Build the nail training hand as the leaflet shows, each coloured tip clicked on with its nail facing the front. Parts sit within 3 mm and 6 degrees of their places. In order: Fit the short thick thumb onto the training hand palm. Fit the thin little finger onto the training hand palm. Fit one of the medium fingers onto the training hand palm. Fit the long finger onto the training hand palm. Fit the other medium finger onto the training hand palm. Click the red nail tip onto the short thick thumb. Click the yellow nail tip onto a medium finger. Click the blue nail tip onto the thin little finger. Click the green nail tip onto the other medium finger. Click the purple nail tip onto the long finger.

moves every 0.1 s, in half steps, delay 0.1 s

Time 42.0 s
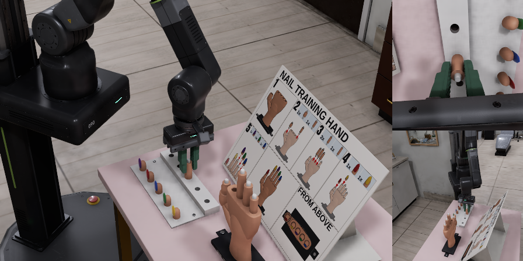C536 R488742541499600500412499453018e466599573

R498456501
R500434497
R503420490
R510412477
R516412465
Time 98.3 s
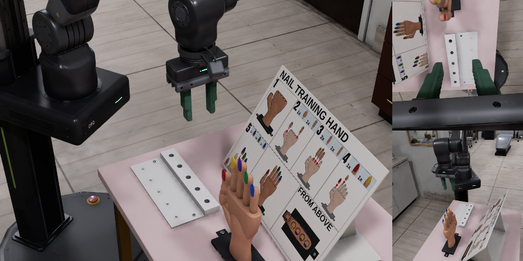C536 R495676505504600503412505453040e442586575

done
